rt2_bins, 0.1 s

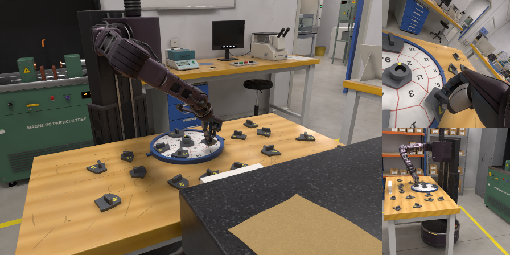R 398 2 70, 0 0 -100, 0 100 0, 5, tips 13 30 104, 20 49 105, 6 48 105, -9 35 47, -18 35 43. Base. Camera 941 -823 497, -56 74 -36, 80 60 -3

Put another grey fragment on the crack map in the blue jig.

0 128 128 127 128 128 128 255 128 127 128 128 128 128 128 128 128 128 128 128 128 128 128 128 128 128
